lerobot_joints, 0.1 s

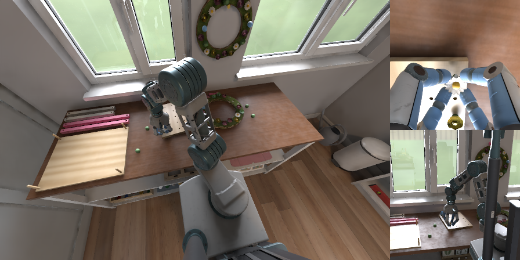R joints -20 -15 15 123 2 39 -18, 496 243 834, 6 1 -100, 61 79 4, 26, tips 0 -22 157, 24 0 157, 0 23 157, -21 0 157. Torso joints 529. Base. Camera 11 148 1490, 56 -12 -82, -21 -98 0
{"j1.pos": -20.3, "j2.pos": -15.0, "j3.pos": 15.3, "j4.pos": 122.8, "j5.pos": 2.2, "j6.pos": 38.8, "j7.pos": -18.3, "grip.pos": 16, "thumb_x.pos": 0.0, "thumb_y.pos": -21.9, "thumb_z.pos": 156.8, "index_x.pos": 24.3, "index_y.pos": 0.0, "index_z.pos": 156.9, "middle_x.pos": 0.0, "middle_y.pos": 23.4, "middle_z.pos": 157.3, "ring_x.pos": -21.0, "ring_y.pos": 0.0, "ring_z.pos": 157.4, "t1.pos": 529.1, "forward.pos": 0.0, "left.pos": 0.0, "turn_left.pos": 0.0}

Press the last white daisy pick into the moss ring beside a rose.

{"j1.pos": -19.3, "j2.pos": -14.8, "j3.pos": 10.3, "j4.pos": 121.2, "j5.pos": 2.3, "j6.pos": 45.3, "j7.pos": -19.5, "grip.pos": 7, "thumb_x.pos": 0.0, "thumb_y.pos": 1.2, "thumb_z.pos": 144.0, "index_x.pos": -9.8, "index_y.pos": 0.0, "index_z.pos": 136.9, "middle_x.pos": 0.0, "middle_y.pos": -9.6, "middle_z.pos": 136.6, "ring_x.pos": 14.2, "ring_y.pos": 0.0, "ring_z.pos": 135.5, "t1.pos": 529.1, "forward.pos": 0.0, "left.pos": 0.0, "turn_left.pos": 0.0}
